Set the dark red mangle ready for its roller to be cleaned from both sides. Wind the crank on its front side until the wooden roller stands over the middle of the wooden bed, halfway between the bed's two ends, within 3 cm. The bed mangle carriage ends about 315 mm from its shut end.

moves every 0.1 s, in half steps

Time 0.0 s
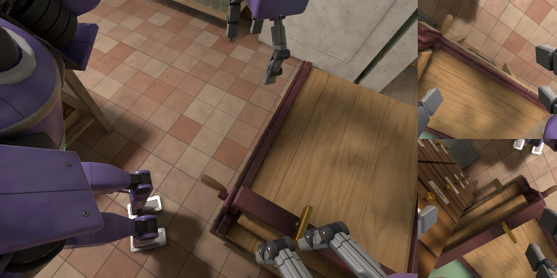C562 R529575235500600500475500597128e466522179 L524579338500600500475500597128e481532409

L500500500500500500460
L494516497496504499460
L483544491490512499460
L475568489484518499500
L470580484480522497500
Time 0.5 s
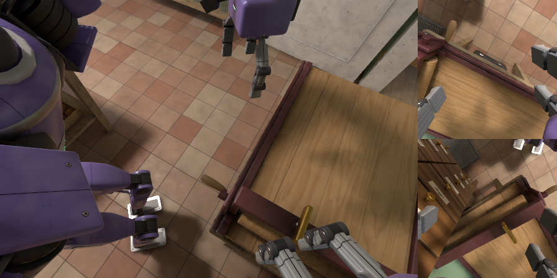C562 R529575235500600500475500597128e466522179 L520590336501600491485509598114e479537413

L469586477476524496460e476552538
L469588474475524497471e476548532
L472588472476524498500
L472588469477524497500
L475586466476524496500
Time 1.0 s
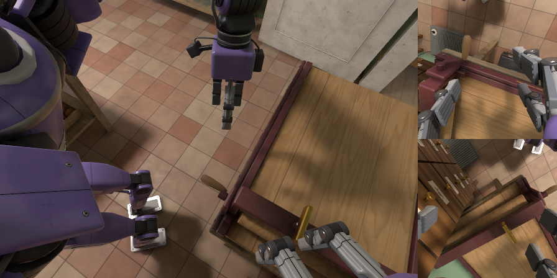C562 R529575235500600500475500597128e466522179 L512614328500595470509530595076e474552421

L475586463476524496500
L476586462477524497500e497562508
L478586457477526497500e501562504
L480584455476526496500
L482582453476524496500
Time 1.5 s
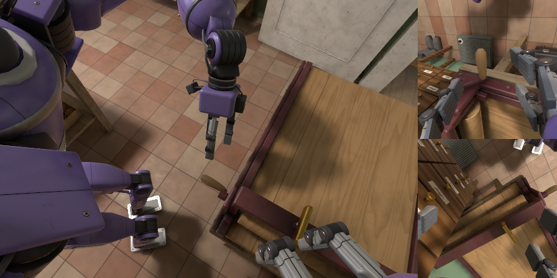C562 R529575235500600500475500597128e466522179 L506638316493586450532550581076e474570422

L482582450479522496500
L483582449483518497500
L486582446490512499500e523566469
L488580445496504499500e528558461
L490576445
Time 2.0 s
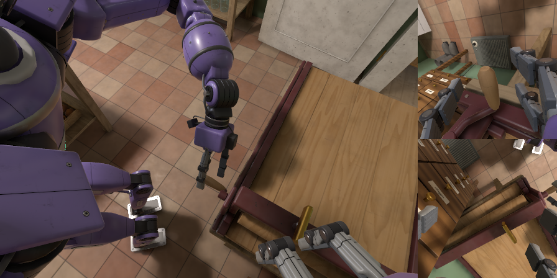C562 R529575235500600500475500597128e466522179 L502660301488580442542558570076e479590415

L489572449500498500460
L492564455500500500460
L492554463501500499460
L494542472
L496530479
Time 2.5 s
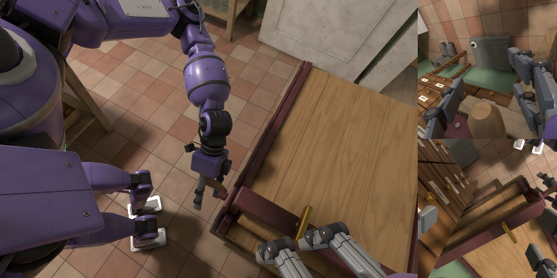C562 R529575235500600500475500597128e466522179 L499675291488580442542557570062e483603405

L497516489500498500460
L499506496500500500465
L500502500500500500500
L500500500500500500478
hold
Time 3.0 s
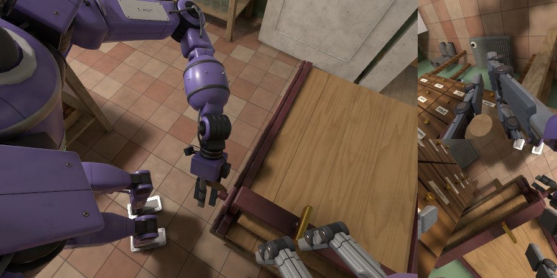C562 R529575235500600500475500597128e466522179 L499677289488580442542557570014e484605404

hold
hold
L489518480
L473534456
L459526433
L452504421
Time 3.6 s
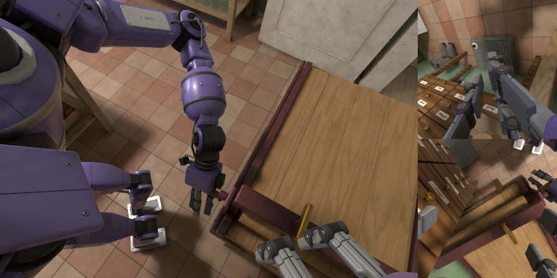C562 R529575235500600500475500597128e466522179 L494681281488581442542557571014e485612397

L451474416
L455450423
L464426438
L473408456
L486398477
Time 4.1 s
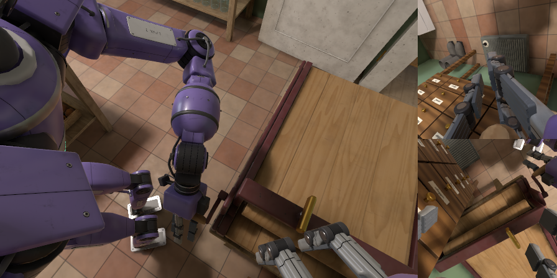C562 R529575235500600500475500597128e466522179 L483666263487580442541558570014e492615383

L499392499e537440495
L511394520e531428514
L522402537e518426535
L532416555
L541432569500500500500
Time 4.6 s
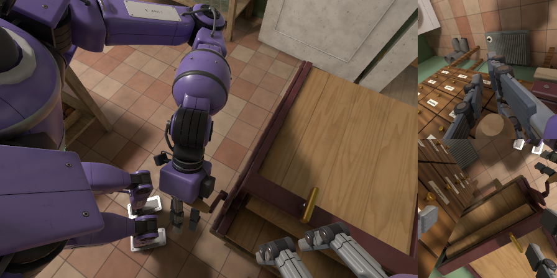C562 R529575235500600500475500597128e466522179 L487639270488580442542557571014e498597390

L548454579
L552476587
L553504588
L552532587
L546558575
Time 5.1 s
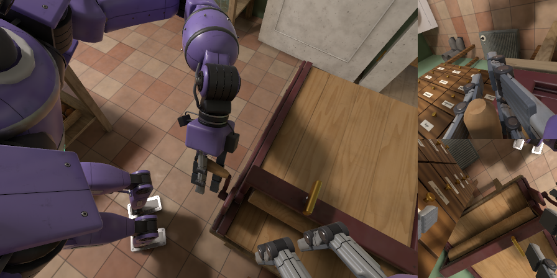C562 R529575235500600500475500597128e466522179 L500635292488580442542557570014e486589409

L536578562
L525594543
L515604524e476542504
L501608501
L490606484
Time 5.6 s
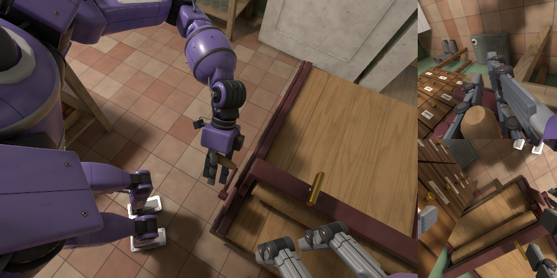C562 R529575235500600500475500597128e466522179 L506660301488580442542558570014e477600413

L478596463
L468586448
L461570435
L455552423
L449520412
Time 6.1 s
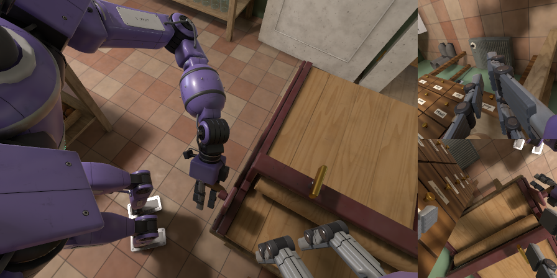C562 R529575235500600500475500597128e466522179 L497681286488580442542558570014e478617401

L447494409
L449466415
L457446425
L466426440
L476408456
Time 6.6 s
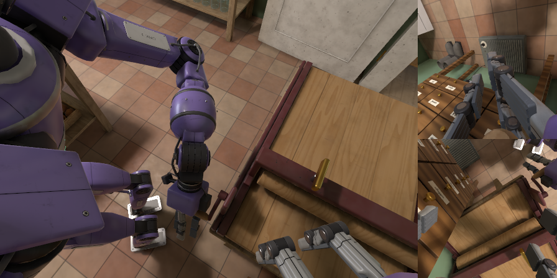C562 R529575235500600500475500597128e466522179 L484671265488580441541558570014e485623385

L489398477
L499392499
L511396523
L522402540
L534414557
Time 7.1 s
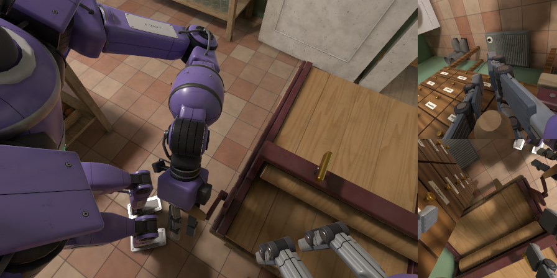C562 R529575235500600500475500597128e466522179 L485643266488580441541558571014e494610385

L542432571
L549456581
L552480587
L553508588
L551532585
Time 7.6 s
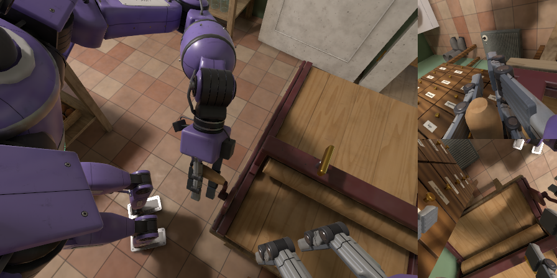C562 R529575235500600500475500597128e466522179 L498634288488580441542558570014e486598405

L543556575
L535580561
L525598540
L514604523
L501606501e482544490
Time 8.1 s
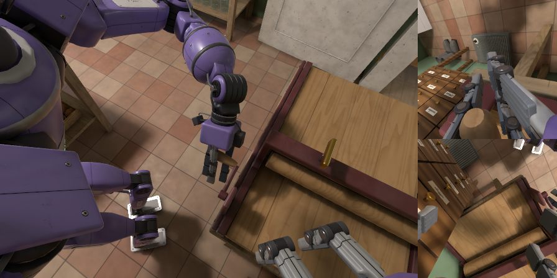C562 R529575235500600500475500597128e466522179 L506652301488580441542558570014e474606412

L489606483
L476596462
L468586445
L461566432
L452542418
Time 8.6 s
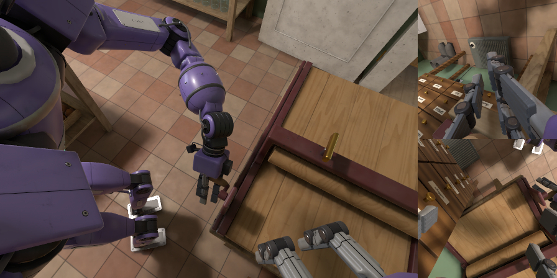C562 R529575235500600500475500597128e466522179 L499679290488580442542558570014e473621403

L447516412
L448492411
L452466418
L456446428
L466426443
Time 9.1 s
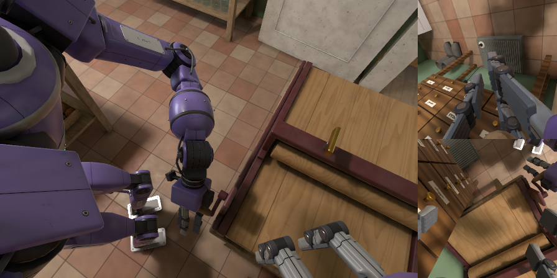C562 R529575235500600500475500597128e466522179 L486675268488580442541558570014e478630386

L478406457
L487396479
L499394499
L513396521
L524402541
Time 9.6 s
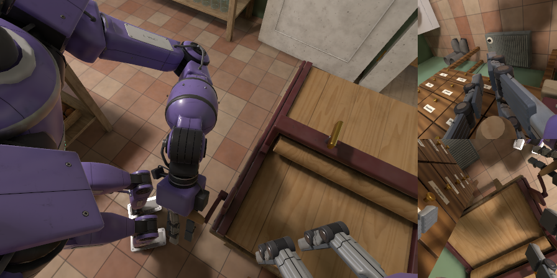C562 R529575235500600500475500597128e466522179 L484648264488580441541558570014e489620381

L535418558e514446545
L542434571
L548456582
L553480588
L553508588
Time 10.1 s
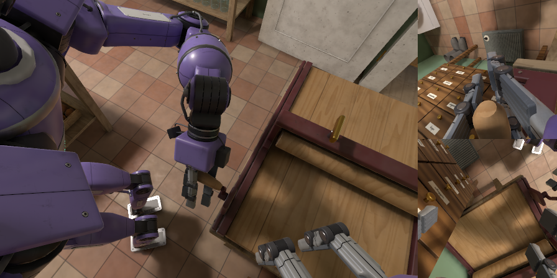C562 R529575235500600500475500597128e466522179 L495633283488580442542557570014e486608398

L549532584
L545558574
L536582560
L525600540
L514604523
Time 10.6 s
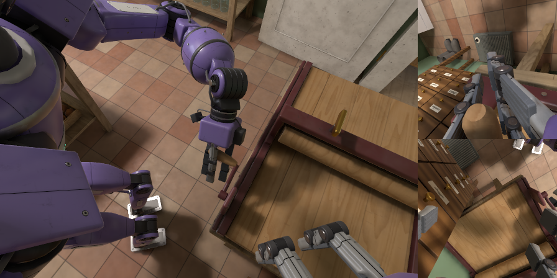C562 R529575235500600500475500597128e466522179 L506649301488580441542558570014e473611410

L501596504
L492582489
L487560479
L486542477
L487526479
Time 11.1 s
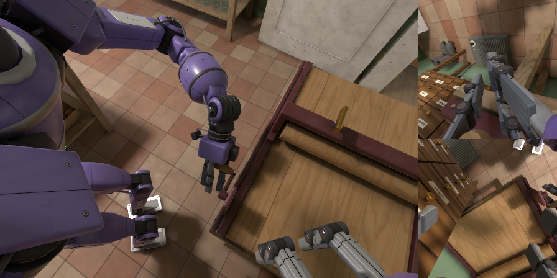C562 R529575235500600500475500597128e466522179 L504669298488580442542557570014e468621407

L490512484
L494504489
hold
hold
hold
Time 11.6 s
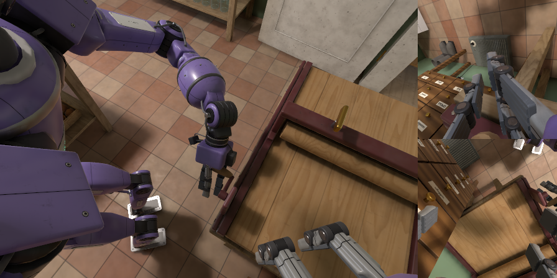C562 R529575235500600500475500597128e466522179 L503671296488580441542558570014e468622405

L490500507500500500540
L476500515500500500540
L456500527500500500540
L442498538500500500540
L438488548500500500540
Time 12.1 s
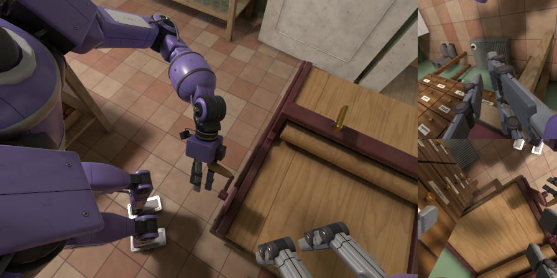C562 R529575235500600500475500597128e466522179 L494671302488580442542557570020e461621412

L443474556501500501540
L459452563501500501540
L476434566500500500540
L491426565499502501540
L501426561499502501539
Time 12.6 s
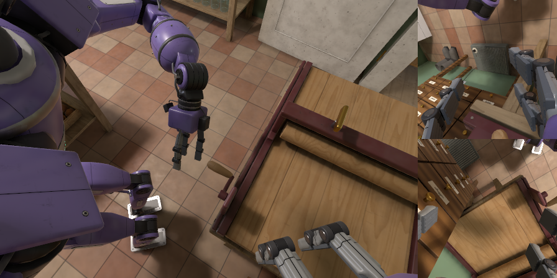C562 R529575235500600500475500597128e466522179 L484657319489581442542557571082e448605427

L505438548
L507454533
L506476514
L504492504
hold
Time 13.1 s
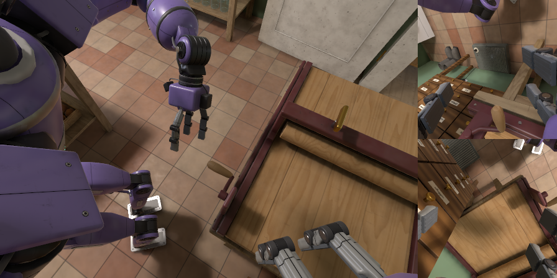C562 R529575235500600500475500597128e466522179 L485646326488580442542557571103e445595432

hold
hold
hold
hold
hold
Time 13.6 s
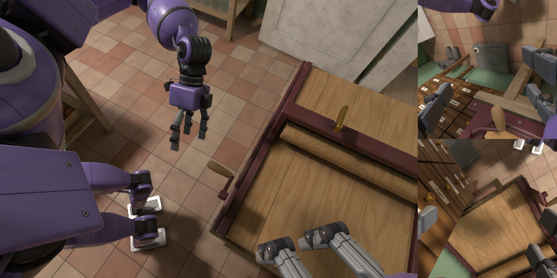C562 R529575235500600500475500597128e466522179 L485646326488580442542557570103e445595432

hold
hold
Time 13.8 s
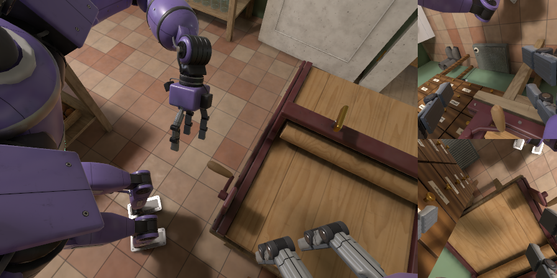C562 R529575235500600500475500597128e466522179 L485646326488580442542557570103e445595432

hold
hold
hold
hold
hold
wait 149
done
